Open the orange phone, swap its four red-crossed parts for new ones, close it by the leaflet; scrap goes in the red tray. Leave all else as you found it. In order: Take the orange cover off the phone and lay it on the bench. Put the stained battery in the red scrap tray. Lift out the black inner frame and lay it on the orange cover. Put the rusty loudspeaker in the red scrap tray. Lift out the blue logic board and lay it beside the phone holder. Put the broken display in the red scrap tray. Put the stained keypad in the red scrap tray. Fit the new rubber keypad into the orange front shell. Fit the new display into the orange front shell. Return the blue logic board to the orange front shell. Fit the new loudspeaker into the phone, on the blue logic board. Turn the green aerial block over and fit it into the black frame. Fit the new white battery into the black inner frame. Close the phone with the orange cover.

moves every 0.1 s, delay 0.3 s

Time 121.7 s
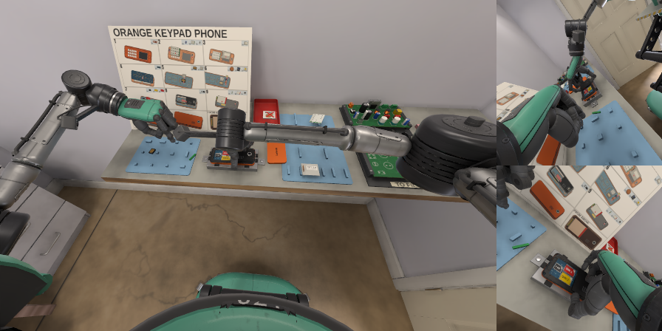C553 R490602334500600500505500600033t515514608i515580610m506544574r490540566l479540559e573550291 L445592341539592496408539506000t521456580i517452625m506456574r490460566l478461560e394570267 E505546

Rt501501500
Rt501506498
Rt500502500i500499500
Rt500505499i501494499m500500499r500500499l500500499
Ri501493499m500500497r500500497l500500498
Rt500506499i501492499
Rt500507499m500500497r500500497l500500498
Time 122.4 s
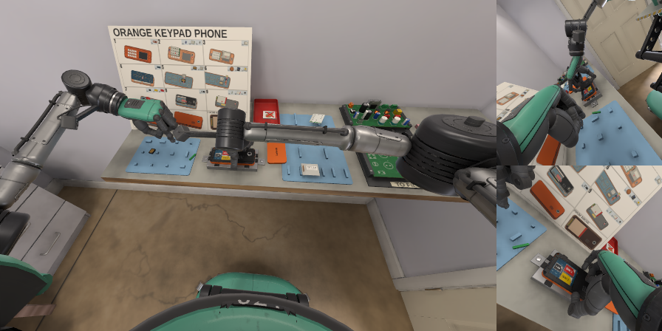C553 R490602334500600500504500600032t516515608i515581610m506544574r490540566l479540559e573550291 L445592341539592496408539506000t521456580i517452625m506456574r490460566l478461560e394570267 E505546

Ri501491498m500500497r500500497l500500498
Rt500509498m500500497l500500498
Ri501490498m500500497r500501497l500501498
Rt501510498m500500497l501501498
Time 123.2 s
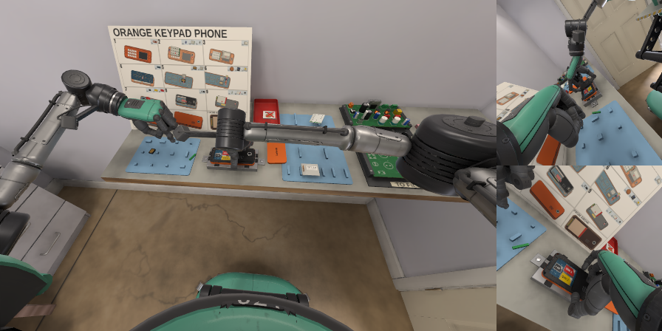C553 R490602334500600500505500600032t516515609i515580610m506544567r490541559l479541554e573550291 L445592341539592496408539506000t521456580i517452625m506456574r490460566l478461560e394570267 E505546

Rt499500500i499500500m500500501r500500501l500500501
R500498500t500499500
R501496500t500500501
R501494500t501500500
R500492500t500500501m500499504r500500502l500500502
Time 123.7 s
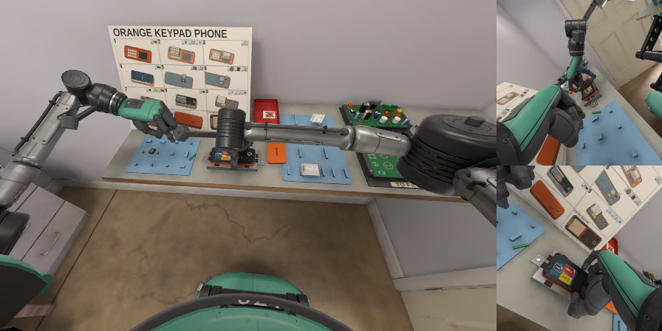C553 R490602334500600500505500600033t515514609i515580610m506544566r490541559l478541553e573550291 L445592341539592496408539506000t521456580i517452625m506456574r490460566l478461560e394570267 E505546

R500493500t500500499m500500506r500500503
R500496499t499500500m500500506r500500504
R500498500m500500504l500500502
Rm500500503
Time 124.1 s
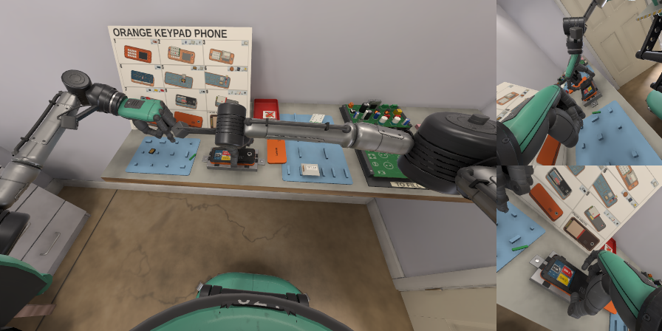C553 R490599334500600500504500600033t516514609i515580610m506543569r490541561l478541555e573549291 L445592341539592496408539506000t521456580i517452625m506456574r490460566l478461560e394570267 E505546

Rr500500502
Rr500499503l501498503
hold
Rl500500501
Rl500500501
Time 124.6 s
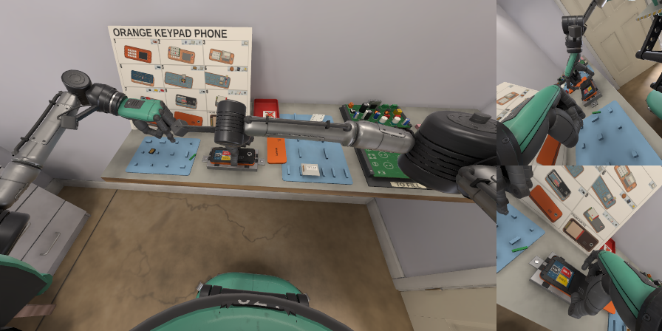C553 R490599334500600500505500600033t515514609i515580610m506544574r490541564l478541557e573549291 L445592341539592496408539506000t521456580i517452625m506456574r490460566l478461560e394570267 E505546

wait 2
R500501499
R500503499
R500504499
R500504500
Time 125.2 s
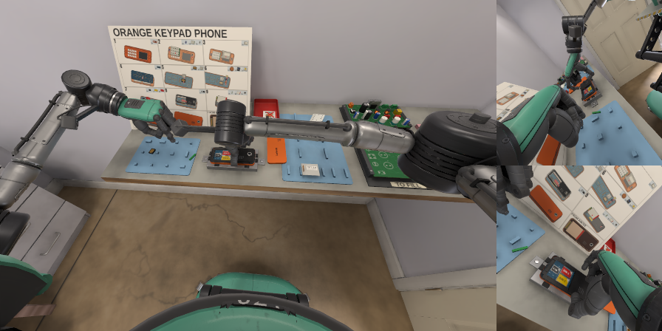C553 R490599334500600500505500600033t515514609i515580610m506544574r490540566l478539560e573549291 L445592341539592496408539506000t521456580i517452625m506456574r490460566l478461560e394570267 E505546

R500504500
R500504500
R500504499
R500504499
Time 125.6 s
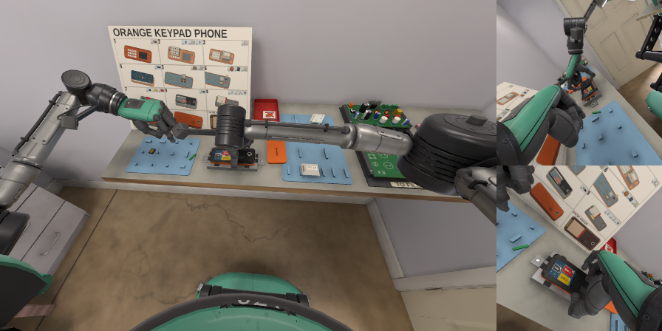C553 R490601334500600500505500600033t515514609i515580610m506544574r490540566l478539560e573550291 L445592341539592496408539506000t521456580i517452625m506456574r490460566l478461560e394570267 E505546

R500503500
R500500500i500499500
hold
hold
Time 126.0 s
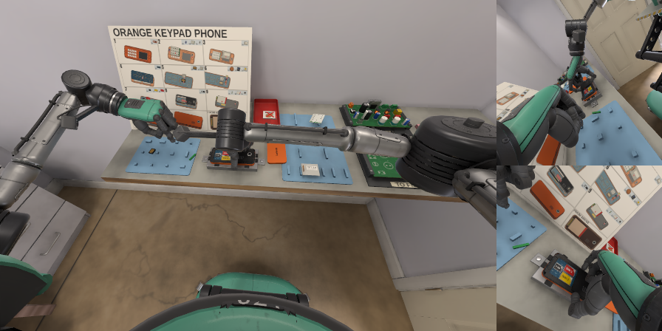C553 R490602334500600500505500600033t515514609i515580610m506544574r490540566l478539560e573551291 L445592341539592496408539506000t521456580i517452625m506456574r490460566l478461560e394570267 E505546

hold
hold
hold
Rt500500499i500499499
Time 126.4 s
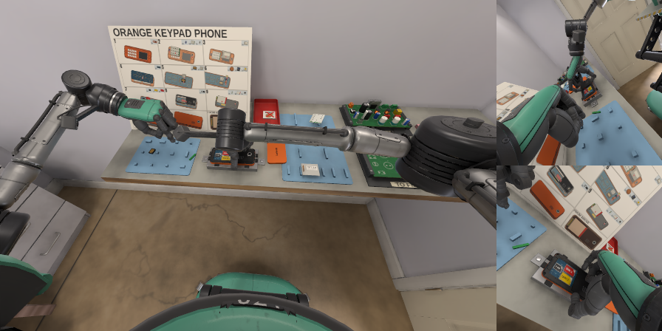C553 R490602334500600500505500600033t515514609i515580609m506544574r490540566l478539560e573551291 L445592341539592496408539506000t521456580i517452625m506456574r490460566l478461560e394570267 E505546

Rt501501499i501495498
Rt500500499
Rt500504500i500497500r500500499l500500499
R500499499t500509499i501492499m500500497r500500497l501500497
Rt501513498i502488498
Ri502487497m500500497r500500497l501501497
Rt501513497m500500497r500500497l501500497
R500500500m500500497
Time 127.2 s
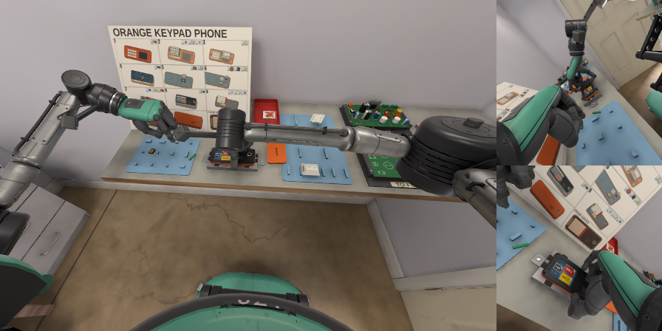C553 R490602334500600500505500600032t515514609i515580609m506544573r490540565l479539558e573551291 L445592341539592496408539506000t521456580i517452625m506456574r490460566l478461560e394570267 E505546

Rm500500497r500500497l500500498
Rm500500497r499500497l500500498
hold
Rm500500497r500501497l500501498
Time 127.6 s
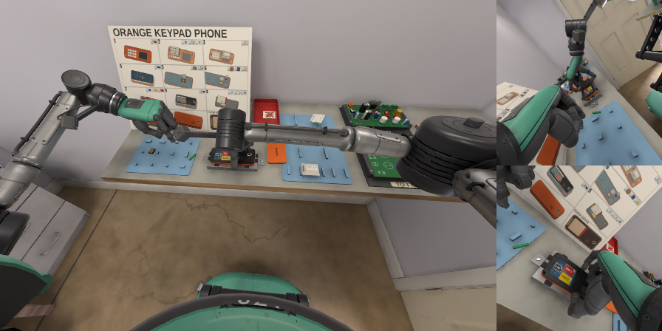C553 R490602334500600500505500600032t516514609i516580610m506544569r491540561l480539555e573551291 L445592341539592496408539506000t521456580i517452625m506456574r490460566l478461560e394570267 E505546

hold
Rm500500497
Rm500501498l500501499
Rt500506499i501494499m500501500
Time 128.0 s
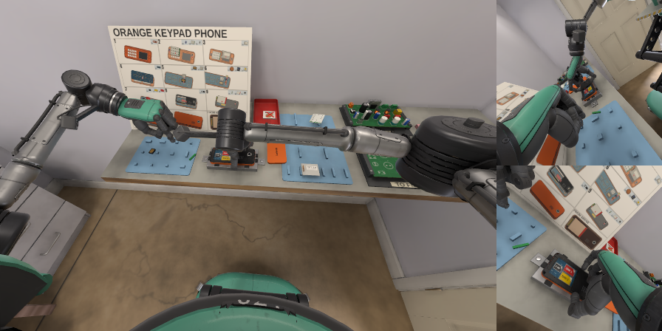C553 R490602334500600500505500600032t516514609i516580610m506544565r491541557l479540552e573551291 L445592341539592496408539506000t521456580i517452625m506456574r490460566l478461560e394570267 E505546

Rt500500501i500500501m500500502l500500501
R500498500t500500501l500499501
R500496500t500499500m500499501
R500494500t500500499
R500492499i500500499m500499503r500500503l501499502
R500493499m500500506r500499504l501498503
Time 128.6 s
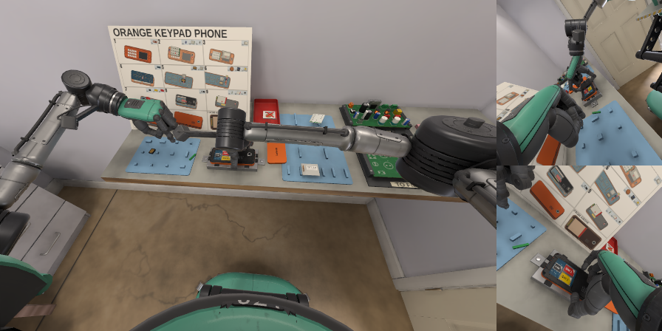C553 R490602334500600500505500600033t516514610i516580610m506544565r491541557l478540552e573551291 L445592341539592496408539506000t521456580i517452625m506456574r490460566l478461560e394570267 E505546

R500496500m500500506l500499505
Rm500500505r499500505l500500504
Rm500500503
Rm500500502r500501503l501500502
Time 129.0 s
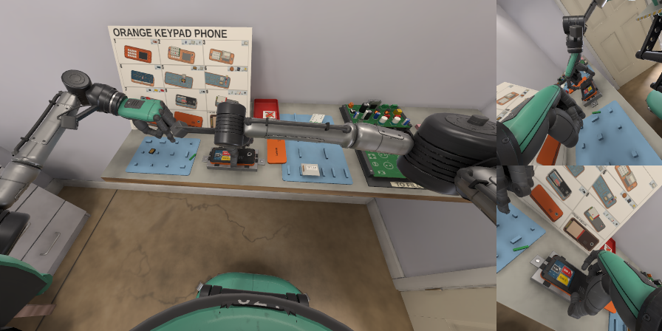C553 R490599334500600500505500600032t516514609i516580610m506543570r491540561l479539555e573550291 L445592341539592496408539506000t521456580i517452625m506456574r490460566l478461560e394570267 E505546

Rr500500502
Rr500500502l500500501
hold
hold
hold
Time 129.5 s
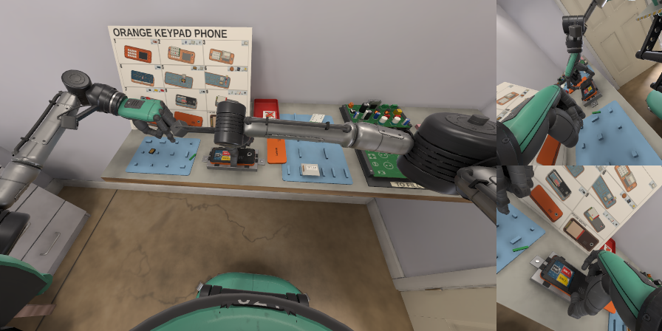C553 R490599334500600500505500600032t516514609i516580610m506543574r490540566l478539559e573550291 L445592341539592496408539506000t521456580i517452625m506456574r490460566l478461560e394570267 E505546

R500502500500500499500
R500503499500501499500m500500501
R500504499
R500504499
R500504500
R500504500
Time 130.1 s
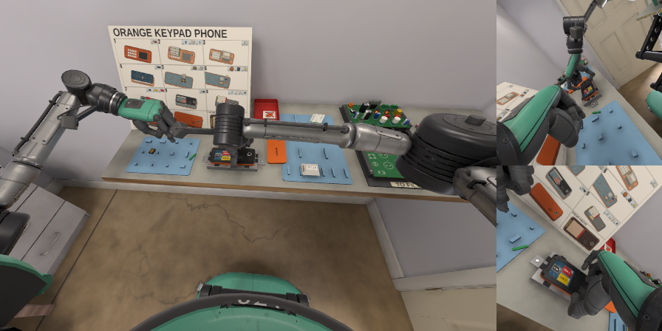C553 R490601334501600500505500600032t516514609i516580610m506543574r490540566l478539559e573550291 L445592341539592496408539506000t521456580i517452625m506456574r490460566l478461560e394570267 E505546

R500504500
R500504500
hold
R500499500
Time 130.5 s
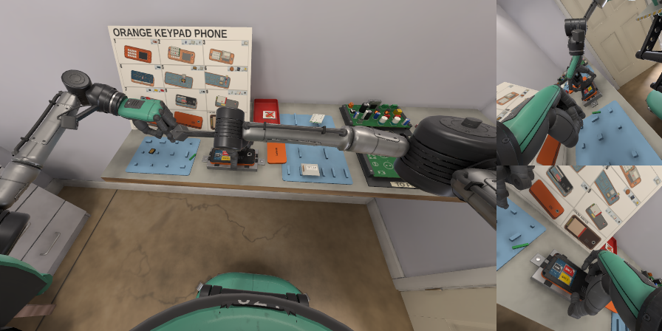C553 R490602334501600500505500600033t516514609i516580609m506543575r490540566l478539559e573551291 L445592341539592496408539506000t521456580i517452625m506456574r490460566l478461560e394570267 E505546

hold
R500500500
hold
hold
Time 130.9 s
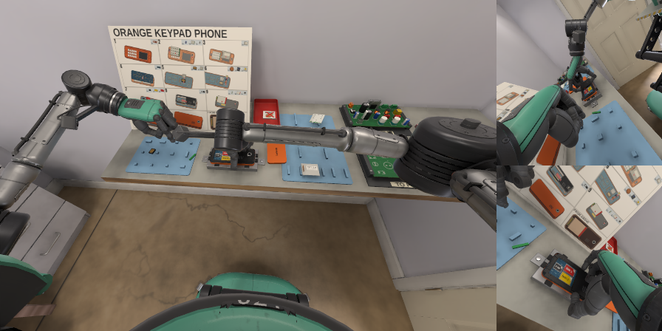C553 R490602334501600500505500600033t516514609i516580609m506543575r490540566l478539559e572551291 L445592341539592496408539506000t521456580i517452625m506456574r490460566l478461560e394570267 E505546

hold
Rt500502498i500497498
R500500499t501505498i500499500
Rt500502500i500497500
Rt500506500i501492499m500500498r500500498l501500498
Rt500510499i502487497m500500497r500500497
Rt500512498i502486497m500500497l501500497
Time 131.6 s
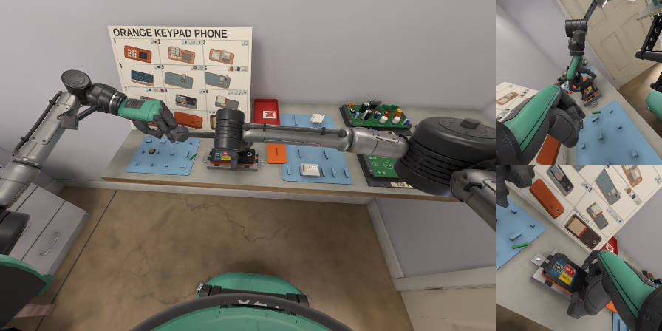C553 R490603334501600500505500600032t516515608i515581609m506543575r490540566l478539559e572551291 L445592341539592496408539506000t521456580i517452625m506456574r490460566l478461560e394570267 E505546

Rm500500497r500500497
Rm500500497r500500497l501500497
Rt500513497m500500497
Rm500500497r500500497l500500498
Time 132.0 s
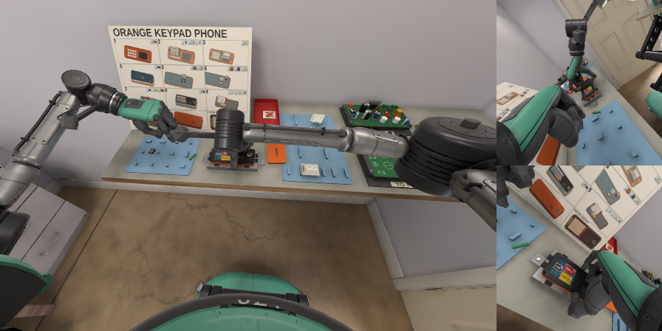C553 R490602334501600500505500600032t516515609i516580609m506543572r490540563l479539557e572551291 L445592341539592496408539506000t521456580i517452625m506456574r490460566l478461560e394570267 E505546

Rm500500497l500500498
hold
Rm500500497r500501498l500501498
hold
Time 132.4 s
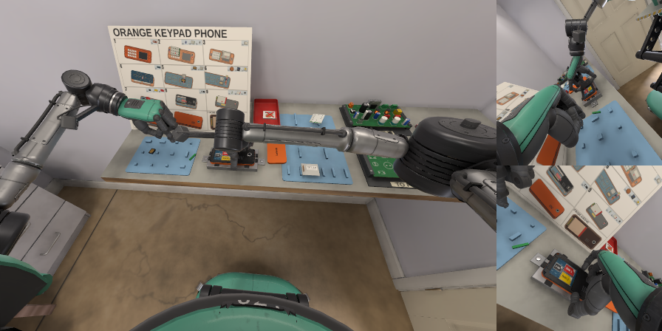C553 R490602334501600500506500600032t516515609i515580609m506543568r490540560l479539554e572551291 L445592341539592496408539506000t521456580i517452625m506456574r490460566l478461560e394570267 E505546

hold
R500498500m500501498r500501499l500501499
R500497500
R500496500
R500496499m500501499r499501499l500501499
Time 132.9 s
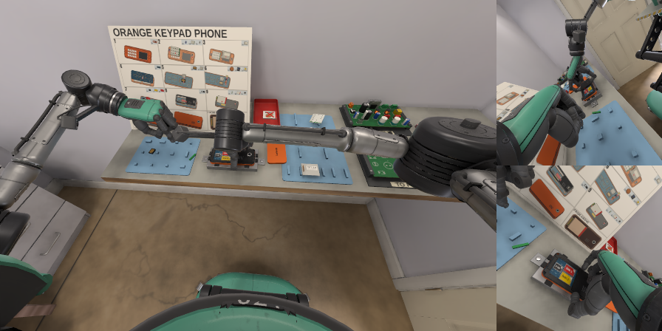C553 R490602334501600500505500600032t516515609i515580610m506543564r490541557l479540552e572551291 L445592341539592496408539506000t521456580i517452625m506456574r490460566l478461560e394570267 E505546

R501497499
R501498500
hold
hold
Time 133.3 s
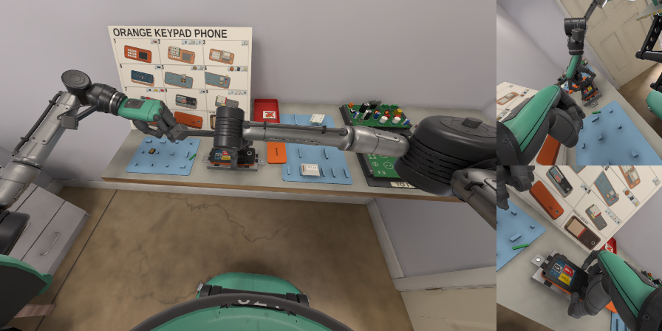C553 R490601334501600500505500600033t516515609i516580610m506545562r490542556l478542551e573551291 L445592341539592496408539506000t521456580i517452625m506456574r490460566l478461560e394570267 E505546

hold
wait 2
R502492501500496500500
R505484502500492500500
R510482504500488500500
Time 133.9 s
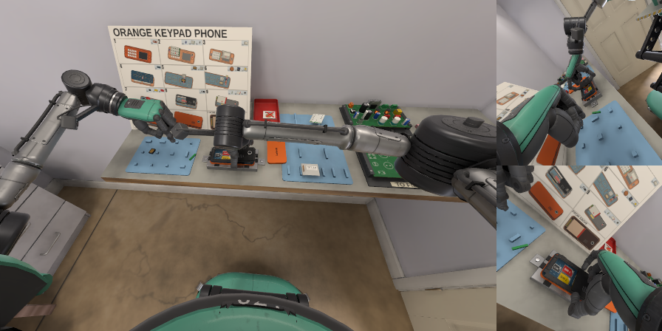C553 R490601334501600500505500600033t516515609i516580610m506545562r490542556l478542550e573551291 L445592341539592496408539506000t521456580i517452625m506456574r490460566l478461560e394570267 E505546

R512484506499485501500
R512489506499483501500
R512493505499482500500
R512496505499482500500e520492493
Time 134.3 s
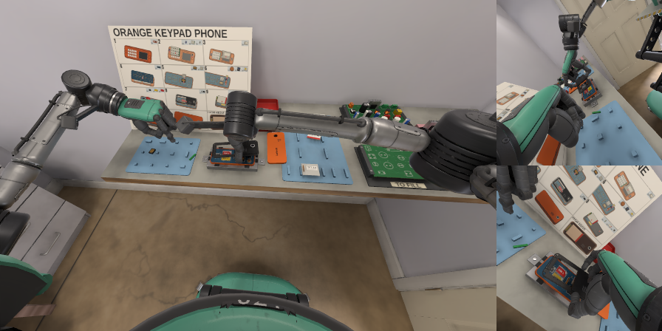C553 R494594336500600500489500599033t516515609i516580610m506545562r490542556l478542550e580547290 L445592341539592496408539506000t521456580i517452625m506456574r490460566l478461560e394570267 E505546

R512498506499482500500
R513499506499482500500
R514499506498482500500
R514499506498482500500
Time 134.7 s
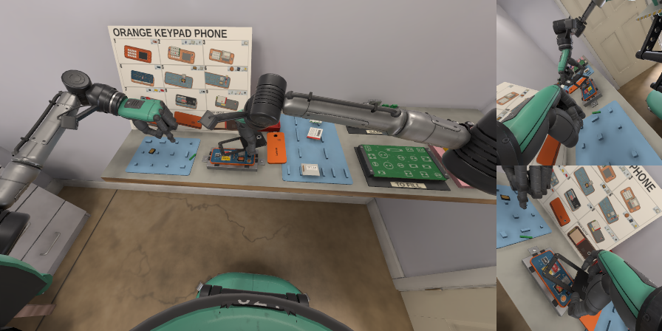C553 R499592338501600499462502593033t516515609i516580610m506545562r490542556l478542550e588545287 L445592341539592496408539506000t521456580i517452625m506456574r490460566l478461560e394570267 E505546

R513499507499482500500
R513499507499482500500
R513500506499482500500
R514500506499482500500
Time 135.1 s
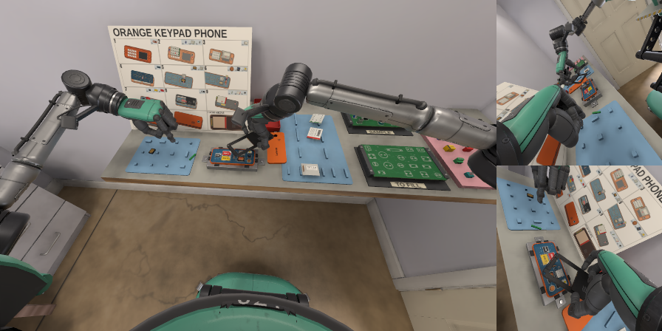C553 R505592341502600497439504579033t516515609i516580610m506545562r490542556l478542550e594544284 L445592341539592496408539506000t521456580i517452625m506456574r490460566l478461560e394570267 E505546

R513500506499482500500
R513500506500482499500e502498499
R513501506500482499500e500498500
R512502506499481500500
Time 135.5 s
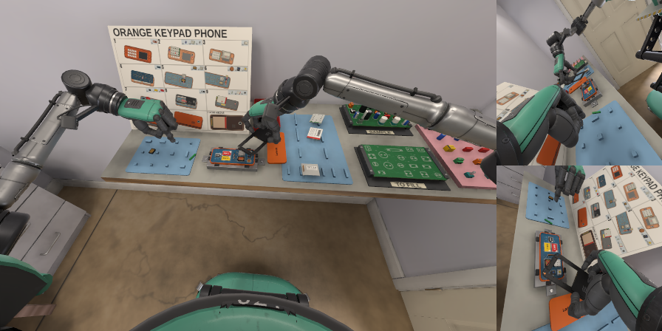C553 R510592344503600497420505560033t516515609i516580610m506545562r490542556l478542550e597544282 L445592341539592496408539506000t521456580i517452625m506456574r490460566l478461560e394570267 E505546

R511504505499481500500
R511507505499482500500
R511509506500482499500
R511517505500484499500
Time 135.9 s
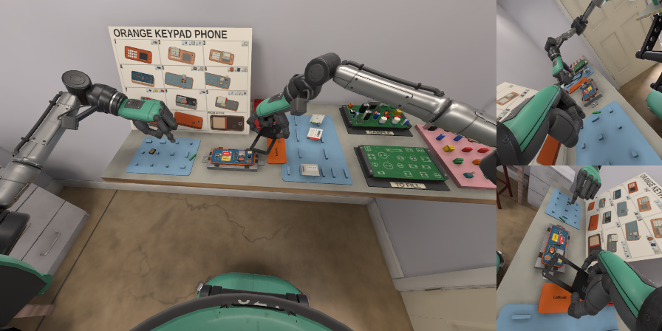C553 R516593346505600497407506535033t516515609i516580610m506545562r490542556l478542550e596545282 L445592341539592496408539506000t521456580i517452625m506456574r490460566l478461560e394570267 E505546

R510522505500486499500
R508519503500489499500
R505513502500493500500
R502507501500497500500
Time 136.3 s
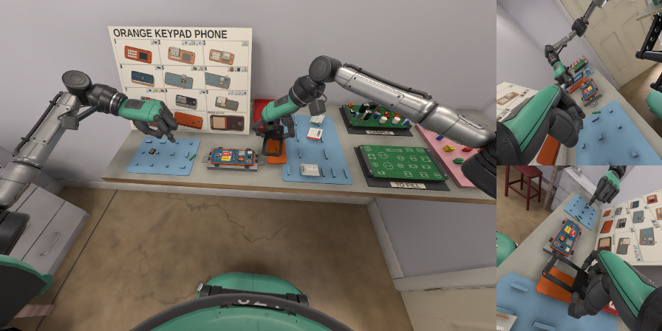C553 R521600349507600498401507512033t516515609i516580610m506545562r490542556l478542550e592549284 L445592341539592496408539506000t521456580i517452625m506456574r490460566l478461560e394570267 E505546

R501503500500499499500
hold
hold
hold
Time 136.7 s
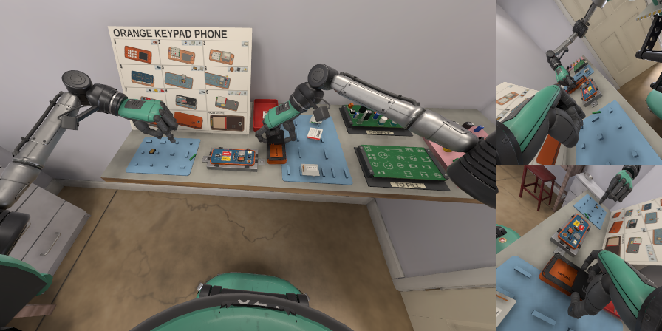C553 R522604349508600498400508505033t516515609i516580610m506545562r490542556l478542550e591550284 L445592341539592496408539506000t521456580i517452625m506456574r490460566l478461560e394570267 E505546

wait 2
R500501500
R500503500500499500500
R500504500
R500504500
R500504500
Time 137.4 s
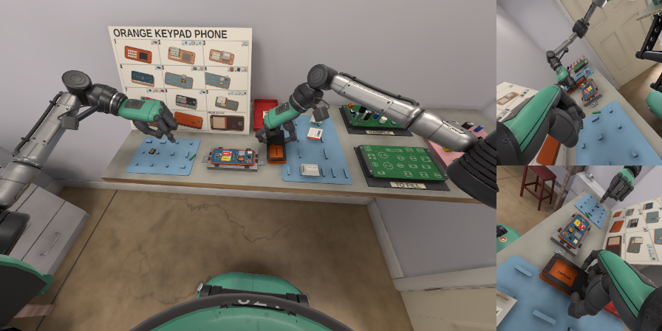C553 R522605349508600499400508505033t516515609i516580610m506545562r490542556l478542550e590550284 L445592341539592496408539506000t521456580i517452625m506456574r490460566l478461560e394570267 E505546

R500504500
R500504500
R500500500
hold
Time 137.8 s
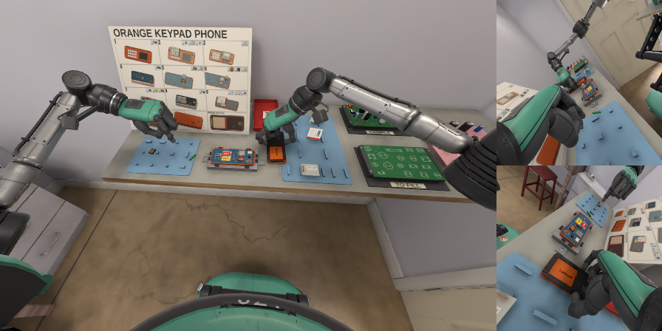C553 R522607349508600499400508504033t516515609i516580610m506545562r490542556l478542550e590551284 L445592341539592496408539506000t521456580i517452625m506456574r490460566l478461560e394570267 E505546

hold
hold
hold
hold
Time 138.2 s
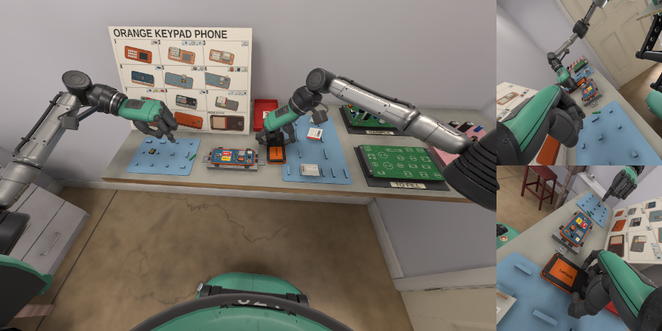C553 R522607349508600499400508504033t516514609i515580610m506545562r490543556l478542550e590551284 L445592341539592496408539506000t521456580i517452625m506456574r490460566l478461560e394570267 E505546

Rt500511498i501488496r500501500
Rt500505500i501495499
Rt500500501i500500501r500499500
Rt500499502i500501503r500499500
R500500499t500498502i500502503
Rt500498502i500502503
R500500500t500498502
R500496500t500498502i500501501
R500491500i499500500
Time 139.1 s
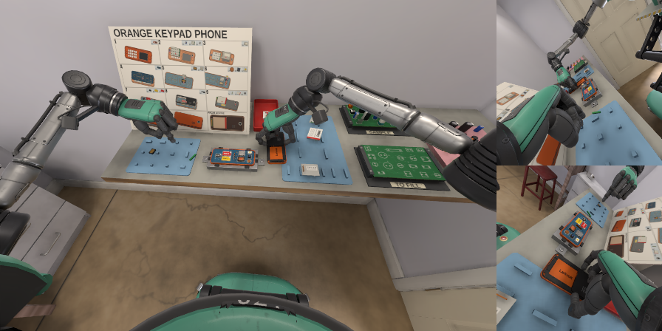C553 R522607349508600499400508504036t515513611i515582613m506545562r490542556l478542550e590551284 L445592341539592496408539506000t521456580i517452625m506456574r490460566l478461560e394570267 E505546

R500486500m500499503r500499502l500499501
R500484500m500499506l500499503
R500489500m500500507r500499506l501498506
Rm500500506l501499504
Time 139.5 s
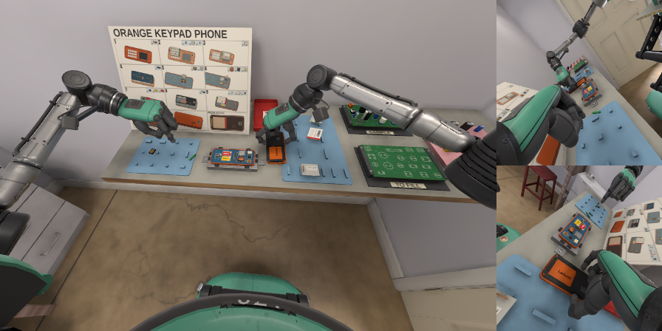C553 R522603349508600499400508504037t515512612i515582613m506545563r490542557l478542551e590550284 L445592341539592496408539506000t521456580i517452625m506456574r490460566l478461560e394570267 E505546

Rm500500505
Rm500499504r500500502l500500502
Rm500499503r500500502
Rt500499501i500502502
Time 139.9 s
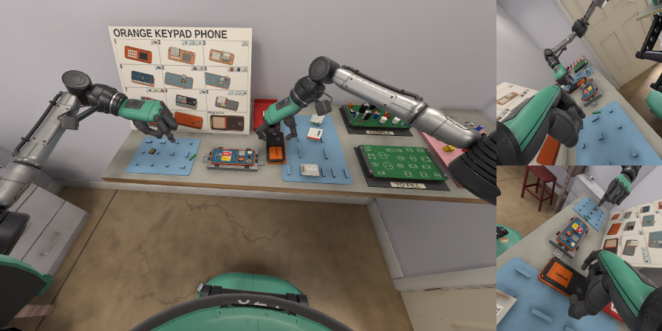C553 R522601349508600499400508504037t515511613i515582613m506544571r490541562l478540556e590549284 L445592341539592496408539506000t521456580i517452625m506456574r490460566l478461560e394570267 E505546

Rt501493507i500509508m500500501l500500502
Rt501485511i500517511r500499501
Rt498481509i501519507r500500502
Rt500484504i501510503r500500502l501500501
Rt501492500i501505500
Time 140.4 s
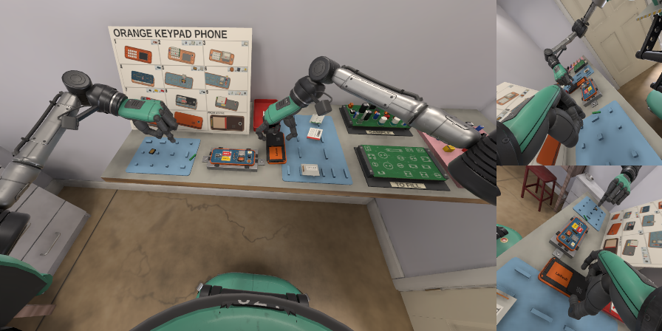C553 R522601349508600499400508504044t516507617i514589619m506543574r490541564l478540558e590549285 L445592341539592496408539506000t521456580i517452625m506456574r490460566l478461560e394570267 E505546

Rt500497499
hold
R500499499t499502500i500498500
R497493497498500501500t500507501i500494501
